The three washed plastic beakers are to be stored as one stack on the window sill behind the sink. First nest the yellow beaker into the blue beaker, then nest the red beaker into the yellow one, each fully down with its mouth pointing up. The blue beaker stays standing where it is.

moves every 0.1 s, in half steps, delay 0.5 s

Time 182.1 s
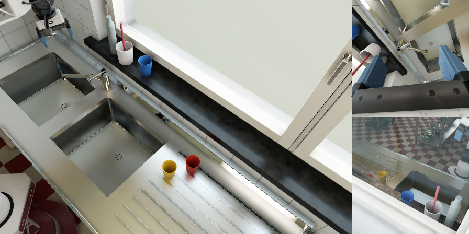C555 R390681470511599497412508454094e282636353

hold
R506506495499498498500
R514514489498496497500
R530530477496492495500
R548548464494488492500
R560560454492484489500
R567566449489482486500
R570568447491482484500
R570568447491482484500
R570568447489482486500
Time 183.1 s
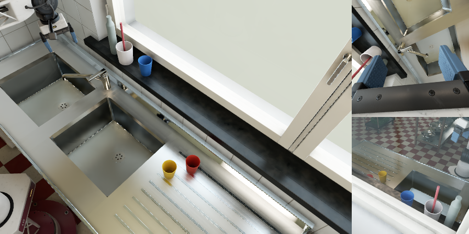C555 R394686467514599495414509450094e282636353

R570568447489482486500
R570568447489482486500
R568568448489480486500
R571568448491480484500
R571566448491482484500
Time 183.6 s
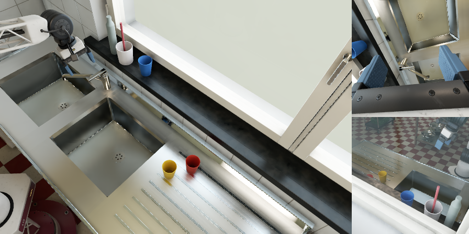C555 R414706452528595489426514434094e284638354

R570568447491482484500
R570568447489482486500
R571568448489482486500
R570566449491482484500
R570568449491480484500
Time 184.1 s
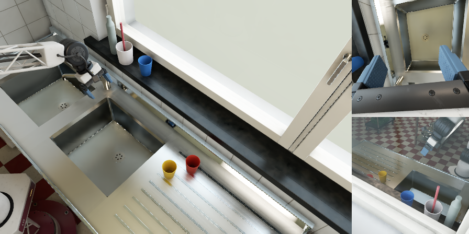C555 R433724438542590487441516421094e289639357

R571568448489480486500
R571568448489482486500
R570568449491482484500
R570568449491482484500
R570568449491482484500
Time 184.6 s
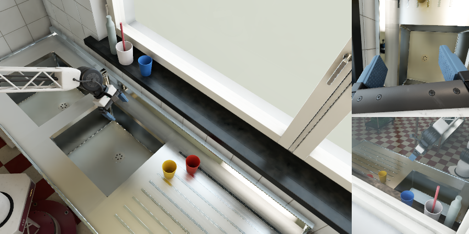C555 R452742424555582488457515411094e298641360

R570568449489482486500
R570566449489480486500
R570566449491480484500
R570568449491482484500
R568566451491482484500
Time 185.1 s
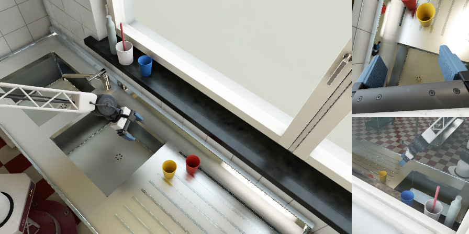C555 R471760410567573491475511404094e312646363

R563560454492484486500
R549548462493486490500
R533534475494490492500
R520518487
R509506496
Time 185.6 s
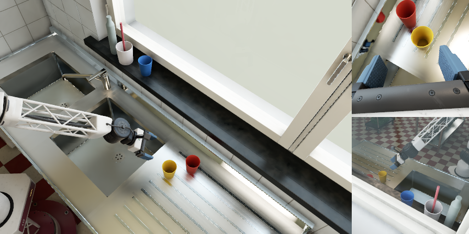C555 R489778397577564497493504400094e326659363

hold
hold
R500502500
R507512500
R514524499
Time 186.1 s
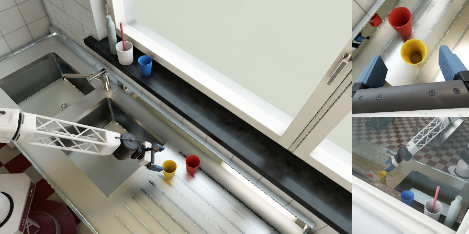C555 R497786391581559500501500400094e329671361

R526546498
R539562498
R540568500
R536554500
R527538499
R517526499
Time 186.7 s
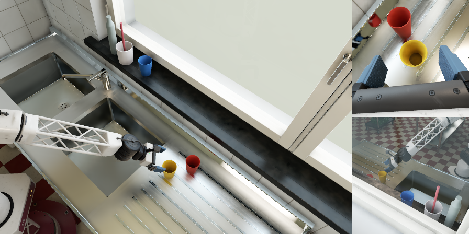C555 R500790391581559500500500400094e333676362

R508514501
hold
hold
hold
R500500500500500500474
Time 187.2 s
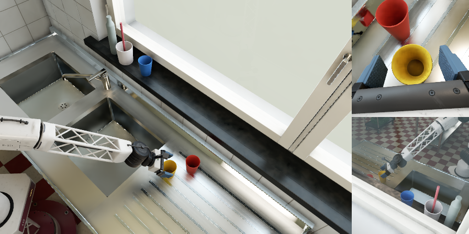C555 R509804391581559500500500400094e342687363

hold
hold
hold
hold
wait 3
R500500500500500500496
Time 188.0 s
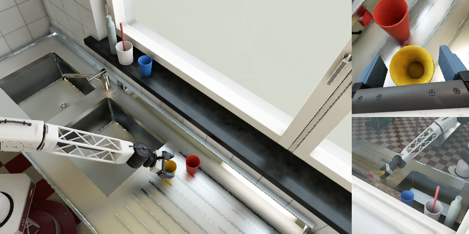C555 R509805391581559500500500400090e342688363

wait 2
R500486500
R500468500
R500440500
R500418500
R500400503
R498398507500498500500
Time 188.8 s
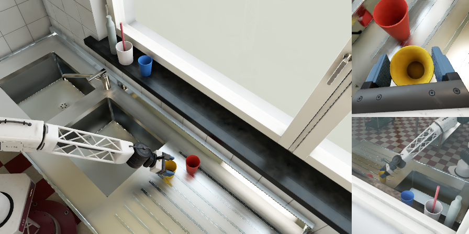C555 R509804391581559500500500400070e342687363

R490398520500496500500
R482402536500494500500
R474410552500492500500
R470420563500490500500
R465428572500488500500
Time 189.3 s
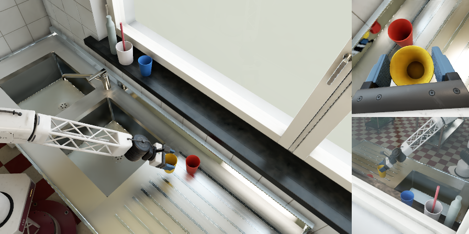C555 R509782391581559501501500400070e339669363

R461434578500486500500
R459440582500486500500
R459444584500486500500
R457448586501486502500
R456452587501486502500
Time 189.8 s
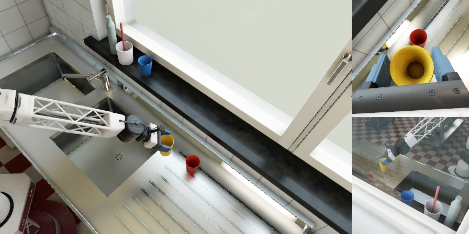C555 R502759406581559507509500400070e331652365

R455454590500488500500
R455454590500488500500
R455458590500486500500
R455456590500486500500
R454456591500486500500
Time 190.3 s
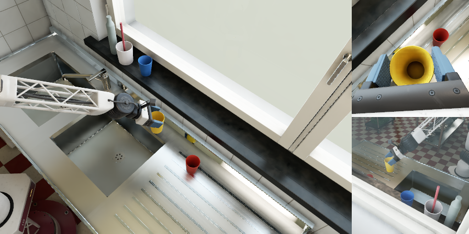C555 R490744428579559517521500402070e322642367

R454456591500486500500
R455456590500486500500
R455456590500486500500
R454456591501486502500
R454456588501486502500
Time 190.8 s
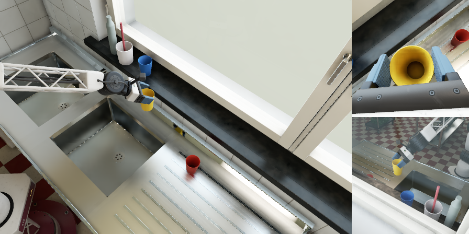C555 R478732452576559526533500406070e315639369

R458460583500486500500
R461464578502488499500
R471472557502492499500
R481482535500494500500
R491492517
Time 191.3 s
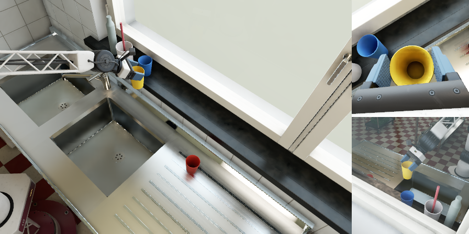C555 R465720476572559536544500410070e310638372

hold
hold
hold
R500500500
R501500502
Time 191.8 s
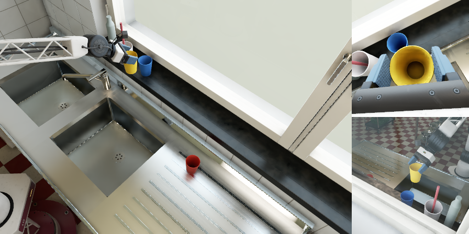C555 R458714489570559541551500414070e308638374

R508500511
R518498527
R533496550
R545496569
R552506578
R552510578
R540526562
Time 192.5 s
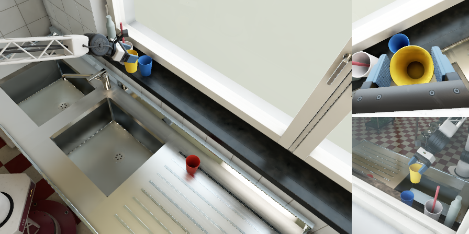C555 R460714492570559541551500414070e310639376

R525540539
R513554517
R505562506
R500552500
R499538498
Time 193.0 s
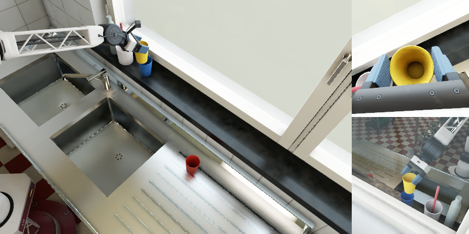C555 R472716511570559541551500414070e325646390

R499528498
R500522500
R500514500
hold
hold
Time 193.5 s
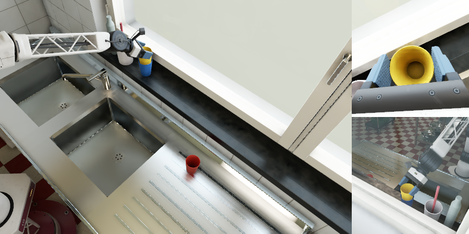C555 R474730513570559541551500414070e329648394

R500506500500500500517
hold
hold
hold
hold
hold
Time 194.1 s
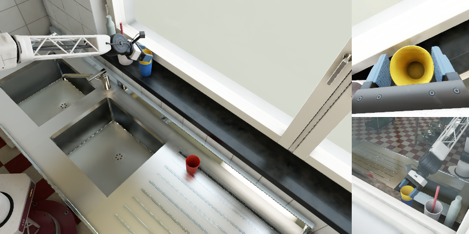C555 R474732513570558541551500414070e330649395

R487496493
R469492483
R446484468
R426482456500500500504
R415478444500502500500
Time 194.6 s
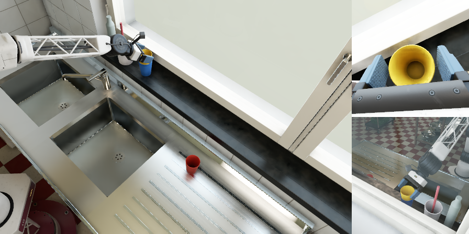C555 R474733513570559541551500414087e330649395

R415484434498502501506
R429494423498504501500
R450506415500506500500
R481520409500508500500
R508532406500510500500
